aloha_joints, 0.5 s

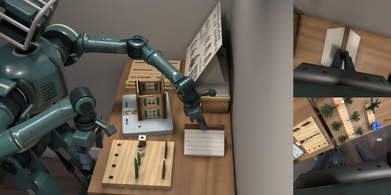R joints 117 62 -93 101 -73 108 -139, 423 -322 328, 0 0 -100, 0 -100 0, 84. L joints 85 17 -95 55 -106 69 -126, 667 150 98, 34 7 -94, 20 -98 0, 13. Torso joints 392. Base. Camera 902 -1099 1202, -28 75 -60, 95 31 -6
[1.482, 0.303, -1.665, 0.963, -1.858, 1.207, -2.203, 0.12, 2.037, 1.083, -1.622, 1.756, -1.281, 1.882, -2.428, 0.76, 0.392, 0.000, 0.000, 0.000]

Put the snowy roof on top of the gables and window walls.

[1.643, 0.359, -1.613, 1.067, -1.788, 1.380, -2.198, 0.00, 2.037, 1.083, -1.622, 1.756, -1.281, 1.882, -2.428, 0.76, 0.392, 0.000, 0.000, 0.000]
